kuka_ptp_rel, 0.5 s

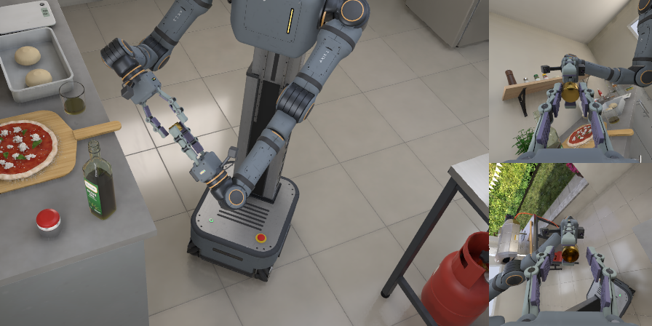R joints 25 24 107 78 -94 -164, 536 -130 290, 25 80 -55, 35 -60 -72, 60. L joints 49 -13 20 111 -104 45, 540 -108 278, -25 -80 55, -90 -1 -43, 31. Torso joints 846. Camera 1473 292 1337, -64 -15 -75, -33 94 10

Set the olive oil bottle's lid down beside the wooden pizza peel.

R: PTP_REL {A1 0.04, A2 -0.25, A3 -0.05, A4 -0.18, A5 -0.13, A6 0.02}
R: GRIP(19.7)
L: PTP_REL {A1 0.04, A2 0.03, A3 -0.07, A4 0.03, A5 -0.03, A6 -0.01}
L: GRIP(0.0)
